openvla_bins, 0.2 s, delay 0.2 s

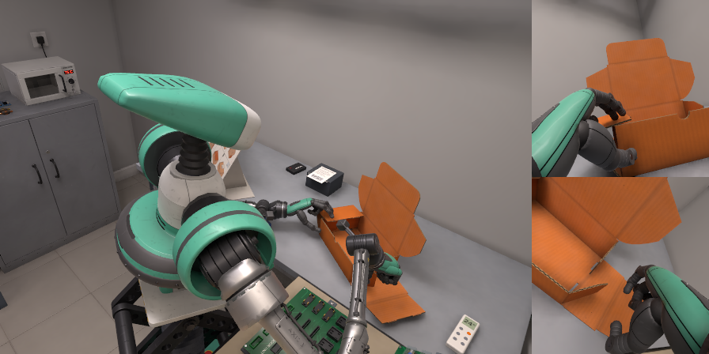R 309 296 985, -5 83 55, 91 -19 38, 29, tips 16 17 107, 16 77 107, 7 43 74, -10 40 66, -21 39 60. L 204 157 1217, 78 63 1, -62 77 15, 53, tips 15 -13 125, 24 -80 126, 7 -81 125, -10 -40 66, -21 -39 60. Base. Camera 843, 5 -84 -54

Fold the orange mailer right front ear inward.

128 128 128 128 128 128 75 128 128 128 128 128 128 128 128 128 128 128 128 128 128 128 128 128 128 128 128 128 101 128 128 128 128 128 128 128 128 128 128 128 128 128 128 128 128 128 128
